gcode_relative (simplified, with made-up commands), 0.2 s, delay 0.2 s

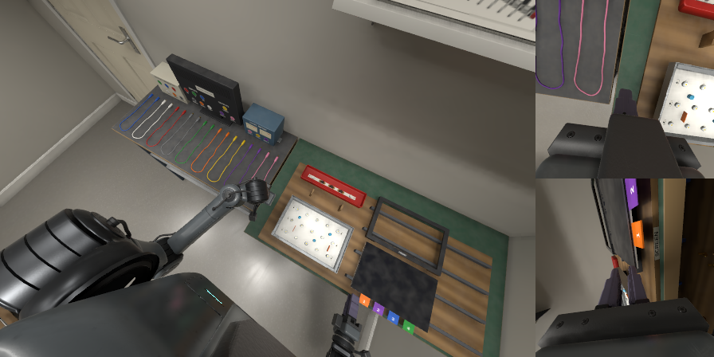R 245 -336 74, 95 4 -31, -31 -4 -95, 16. L 372 162 120, 25 3 -97, 10 -100 0, 0. Base. Camera 205 32 868, 30 21 -93, 58 -82 0

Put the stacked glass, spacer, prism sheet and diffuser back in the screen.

T1 G91 G1 X-4.9 Y-21.5 Z-13.1 A0.7 B-6.3 C0.8 S15.9
